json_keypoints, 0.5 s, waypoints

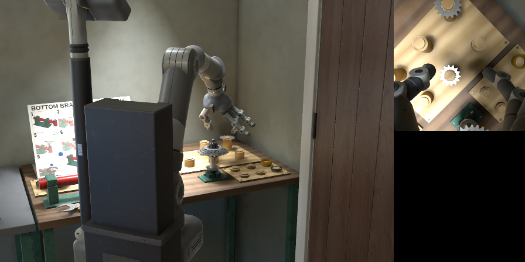R 755 56 146, 39 -1 -92, -4 -100 -1, 81, tips 0 -53 176, 30 124 157, 0 51 178, -30 123 159. Base. Camera -1137 -600 683, 89 36 -26, 37 -93 -1
{"arm": {"points": [708.8, 57.7, 256.9, 757.4, 106.9, 146.7, 753.0, 6.1, 145.9], "thumb": [0.0, -52.8, 175.7], "index": [30.3, 124.4, 157.2], "middle": [0.0, 51.3, 178.1], "ring": [-30.3, 122.5, 159.0]}, "base": [0.0, 0.0, 0.000]}

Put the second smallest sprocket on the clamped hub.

{"arm": {"points": [822.4, 77.7, 190.5, 900.1, 132.2, 101.5, 907.6, 31.8, 103.5], "thumb": [0.0, -53.0, 175.6], "index": [30.3, 124.7, 156.9], "middle": [0.0, 51.2, 178.2], "ring": [-30.3, 126.0, 155.6]}, "base": [-0.1, 0.0, 0.000]}
